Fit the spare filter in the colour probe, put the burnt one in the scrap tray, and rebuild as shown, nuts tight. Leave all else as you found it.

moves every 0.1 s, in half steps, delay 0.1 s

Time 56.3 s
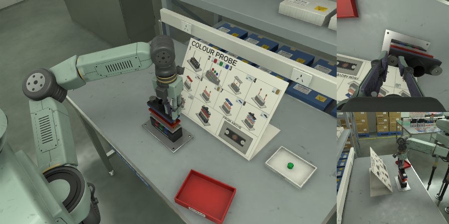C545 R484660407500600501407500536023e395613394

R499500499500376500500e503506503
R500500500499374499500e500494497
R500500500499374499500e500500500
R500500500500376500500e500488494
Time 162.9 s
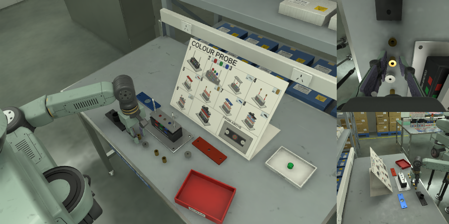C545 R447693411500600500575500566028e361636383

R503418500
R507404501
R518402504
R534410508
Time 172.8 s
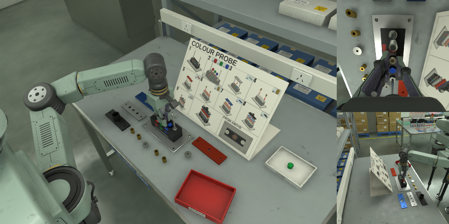C545 R474681417500600500575500566015e387628397

hold
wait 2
R500478497
R497456492
R490452468
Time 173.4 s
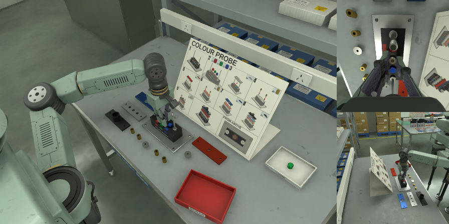C545 R474678417500600500575500566015e387626396

R481462437
R475474411
R476482401
R483490394
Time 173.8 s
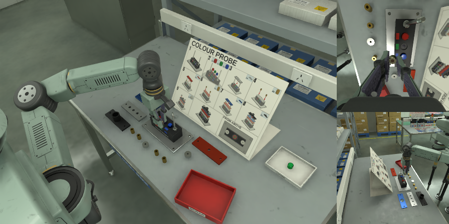C545 R471671403500600501575499566015e380621392

R492494391
R502498390e503474491
R515500391
R532504396e550490521
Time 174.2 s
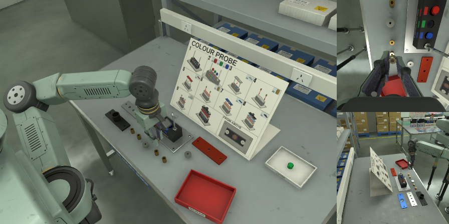C545 R469670381500600501575499566015e381616390

R546506402e577504536
R561510412e598498537
R573512417e618506540
R581516426e626504531
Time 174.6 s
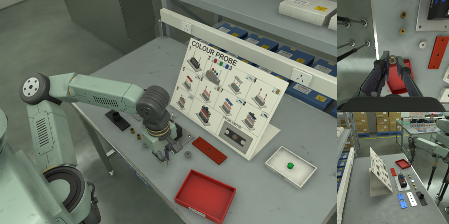C545 R478671363500600501575500566015e394615395

R588520433e635514526
R589522444e629522517
R583526453e613520507
R568530465
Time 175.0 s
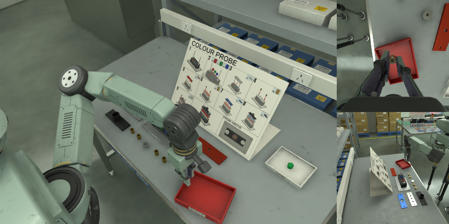C545 R497675348499600500575501566015e427619401

R546532478
R523520488
R508508497
hold
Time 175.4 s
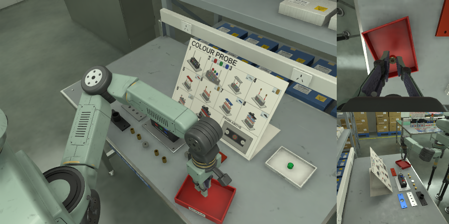C545 R505680344500600500575500566015e435619400

hold
R500528500
R500554500
R499560499
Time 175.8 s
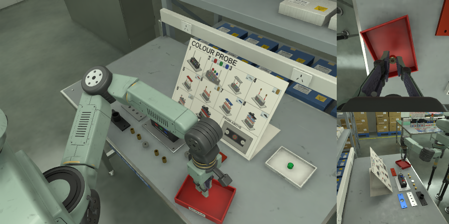C545 R505684344500600500575500566015e435622401

R499548499
R500528500
R501510501500500500514
hold
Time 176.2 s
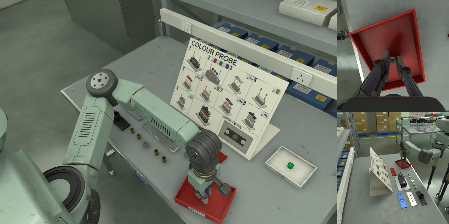C545 R505693344500600500575500566015e436625402

hold
R500500500
hold
hold
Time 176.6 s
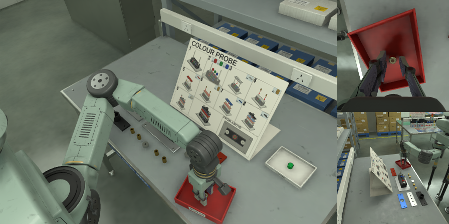C545 R505693344500600500575500566029e436625402

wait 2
R509474503
R523450505
R554442516
R582454525
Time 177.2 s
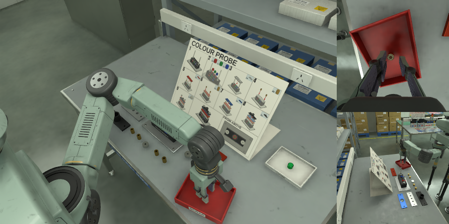C545 R507688345500600500575500566029e437622401

R604468532
R611478533
R609486531
R612492534
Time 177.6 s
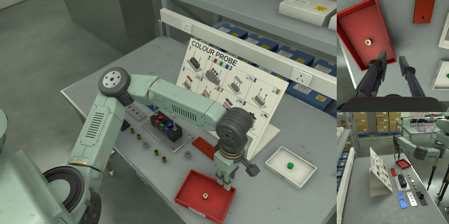C545 R530679351499600500575501566029e453621395

R612498534
R612500534
R613500533
R609504531
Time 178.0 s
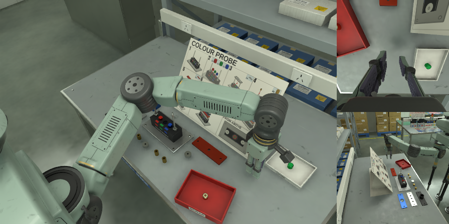C545 R553679358499600499575501566029e470624387

R608506533
R604508532
R588508527
R567506521
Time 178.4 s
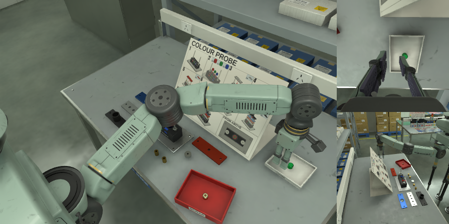C545 R574679365499600499575502566029e488628373

R534504511
hold
hold
R501500501
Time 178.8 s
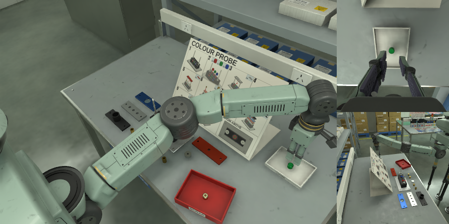C545 R580680367499600500575501566029e491629370

hold
hold
R494528500
R489556500
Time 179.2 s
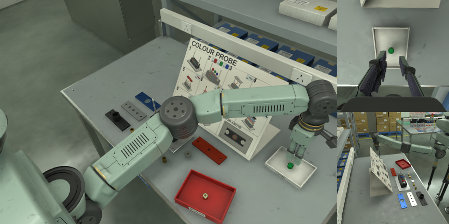C545 R580682367500600500575500566029e491630370

R490564502
R496550501
R500530500
R500512500
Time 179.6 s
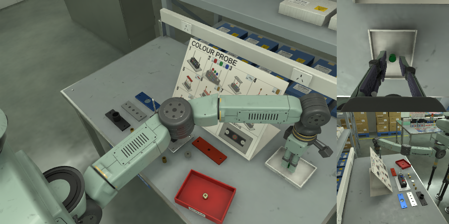C545 R579692367500600500575500566029e489635374

hold
R500500500500500500481
R500500500
hold
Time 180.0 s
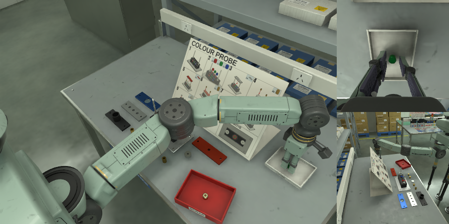C545 R579693367500600500575500566026e489635374

hold
hold
hold
hold
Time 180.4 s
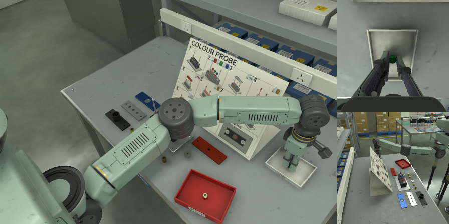C545 R579693367500600500575500566015e489635374

R500500500500500500494
hold
hold
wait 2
R497470500
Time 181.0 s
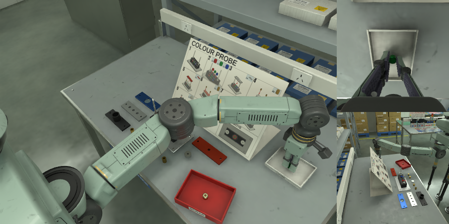C545 R579693367500600500575500566015e489635374

R487440499
R460422498
R432424495
R411432497
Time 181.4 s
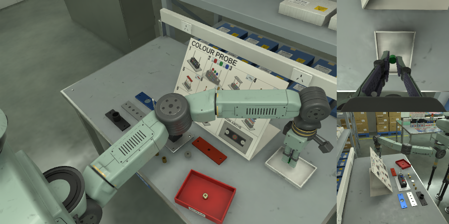C545 R574681366500600501575499566015e482627379

R401444495
R394452500
R393458504
R393462510
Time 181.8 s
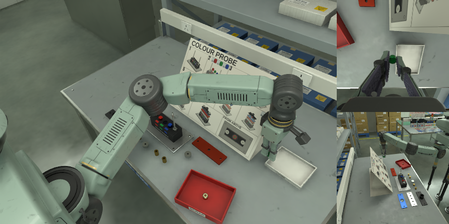C545 R556670366501600501575499566015e468620387

R393464515
R390466521
R391468528
R394470536
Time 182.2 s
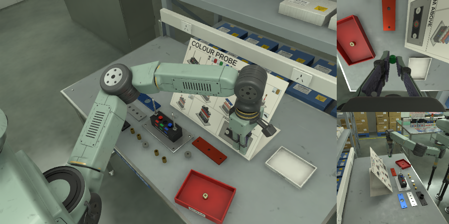C545 R531662369501600501575499566015e443614397

R396474543
R400476553
R402478560
R406480567
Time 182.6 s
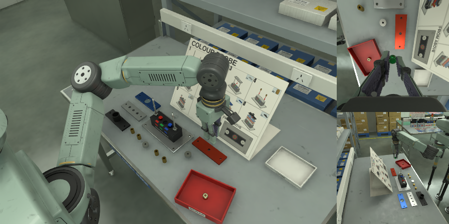C545 R510657379501600500575499566015e421614399

R412482573
R417486579
R420490587
R425494591
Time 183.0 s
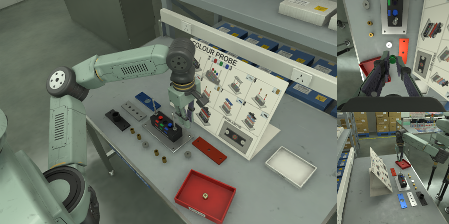C545 R494653392500600500575500566015e407617399

R429496593e435494481
R436504588e442490479
R446514575e459504488
R465540553e470526499
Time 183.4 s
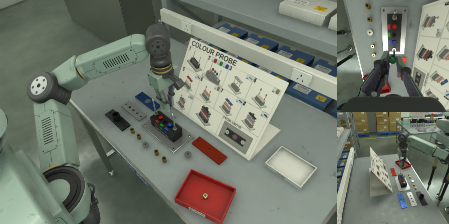C545 R478653412500600500575500566015e392618396

R483564526e479534504
R496586507e485540507
R500596500
R500588500
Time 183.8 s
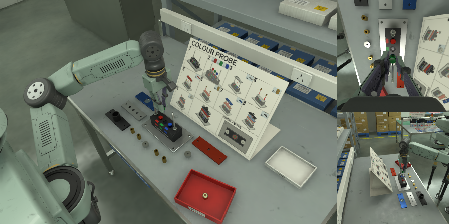C545 R474664417500600500575500566015e389624397

R500568500
R500534500
hold
hold
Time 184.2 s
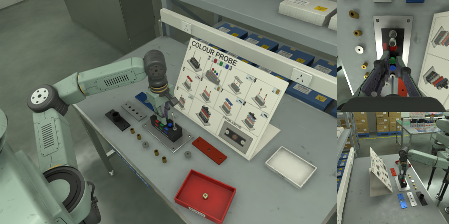C545 R475679417500600500575500566015e387631398

hold
R501502499
R501508499
R500512500
R500512500
